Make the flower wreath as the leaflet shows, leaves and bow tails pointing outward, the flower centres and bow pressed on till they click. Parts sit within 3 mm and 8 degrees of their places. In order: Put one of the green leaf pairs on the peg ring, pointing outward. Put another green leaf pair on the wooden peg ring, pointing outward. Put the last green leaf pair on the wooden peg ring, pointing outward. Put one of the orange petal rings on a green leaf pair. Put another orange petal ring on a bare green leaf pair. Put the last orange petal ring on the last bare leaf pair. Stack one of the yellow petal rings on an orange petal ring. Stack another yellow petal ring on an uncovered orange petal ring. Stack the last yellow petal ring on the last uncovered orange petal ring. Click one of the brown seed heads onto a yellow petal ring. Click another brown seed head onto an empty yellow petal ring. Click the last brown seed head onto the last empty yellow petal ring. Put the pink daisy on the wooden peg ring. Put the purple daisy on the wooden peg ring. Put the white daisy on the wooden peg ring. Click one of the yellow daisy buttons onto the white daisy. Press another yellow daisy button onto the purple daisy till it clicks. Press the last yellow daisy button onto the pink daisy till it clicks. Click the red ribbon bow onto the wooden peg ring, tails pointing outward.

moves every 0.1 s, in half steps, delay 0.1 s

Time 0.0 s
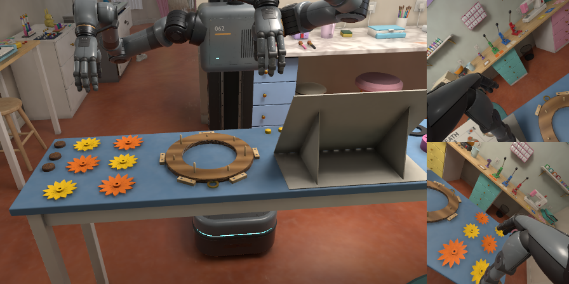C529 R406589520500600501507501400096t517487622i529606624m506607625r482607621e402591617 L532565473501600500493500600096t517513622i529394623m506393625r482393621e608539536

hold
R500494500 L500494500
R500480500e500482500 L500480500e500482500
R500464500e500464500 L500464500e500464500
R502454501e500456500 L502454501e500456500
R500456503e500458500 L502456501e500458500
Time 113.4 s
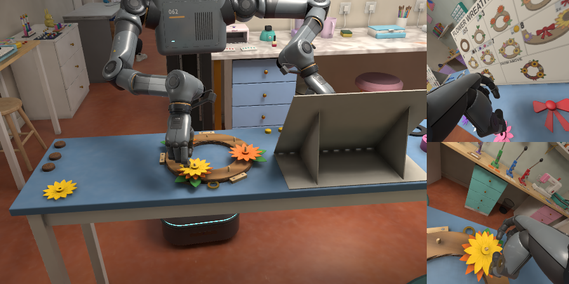C529 R477632464510599504477506403015t518525608i526568609m506544574r487540566e416595551 L588626524500600501431500572012t517474607i526434609m506457575r487459567e605555623

R400500487499498504500t500503499i500497499
R400502487499498504500t500502500i500499500
R400504487t500502499i500498499
R398504486498498503500t500500501i500501500
R398506486t500499500
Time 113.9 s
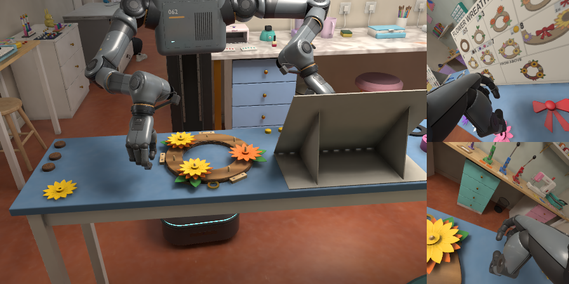C529 R450631460507600503478505403011t518527607i526566609m506544574r487540566e399594556 L588626524500600501431500572012t517474607i526434609m506457575r487459567e605555623

R400506487499500504500i500501501
R398504486499500504500e453484520
R398504486498498503500e454482518
R400506487498498503500e461484518
R398506486
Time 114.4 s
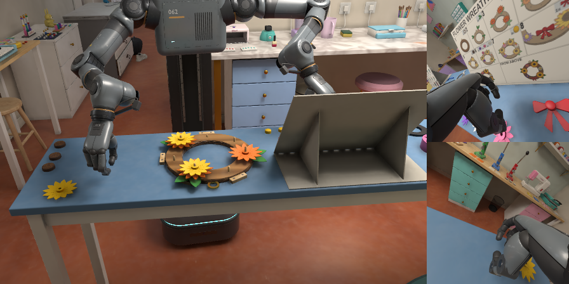C529 R422633456504600502479502402012t518526607i526566609m506544574r487540566e386591561 L588626524500600501431500572012t517474607i526434609m506457575r487459567e605555623

R400506487499500504500
R402508487
R411512489498498503500
R426518492498498503500
R452520494
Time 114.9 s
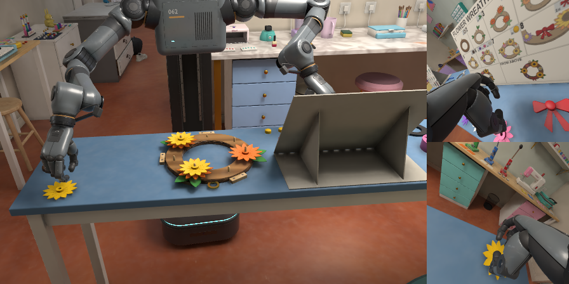C529 R393636452501600500481500402012t518526607i526566609m506544574r487540566e378587565 L588626524500600501431500572012t517474607i526434609m506457575r487459567e605555623

R477518498
R493512500
R500504500
hold
hold
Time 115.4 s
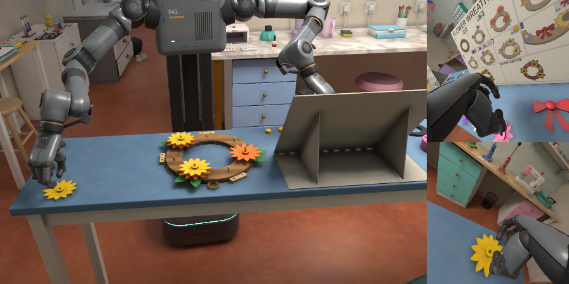C529 R388639452500600500481500402012t518526607i526566609m506544574r487540566e378588565 L588626524500600501431500572012t517474607i526434609m506457575r487459567e605555623

R500508500
R502516501
R500522503
R500524503
R500524500
